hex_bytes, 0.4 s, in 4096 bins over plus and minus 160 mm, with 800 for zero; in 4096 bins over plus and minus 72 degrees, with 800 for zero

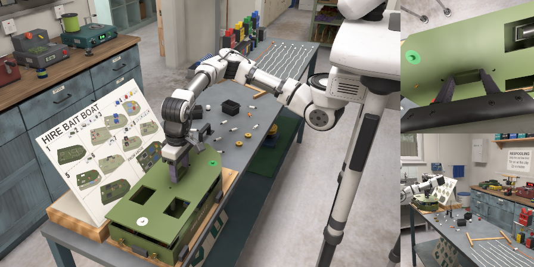R -75 667 803, 1 100 2, -45 2 -89, 56. Base. Camera 790, -1 55 84, 100 2 0

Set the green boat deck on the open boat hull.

81080284B7F77FE7F295A800800800
